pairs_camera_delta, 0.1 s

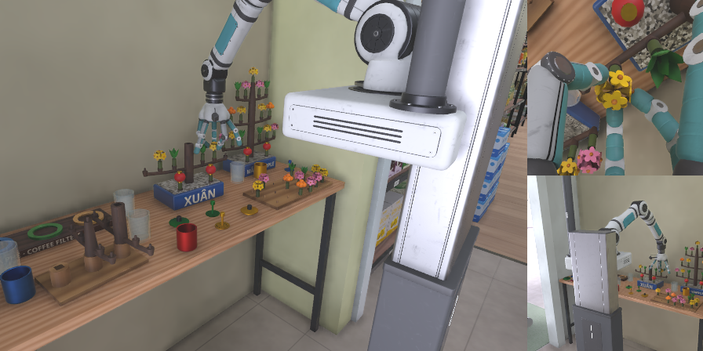R -173 -108 1222, -5 94 35, -70 -28 65, 30, tips 0 -23 145, 95 -30 143, 14 19 145, -14 19 146, -90 -29 145. Base. Camera 500, 5 -94 -34

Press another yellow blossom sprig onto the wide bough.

position x=+0 y=-1 z=-2 grip=+1 thumb thumb_x=+0 thumb_y=-2 thumb_z=+0 index index_x=+2 index_y=-1 index_z=-1 middle middle_x=+2 middle_y=+3 middle_z=+0 ring ring_x=-1 ring_y=+2 ring_z=+0 little little_x=-3 little_y=-1 little_z=-2 | base forward=+0 left=+0 turn_left=+0.0
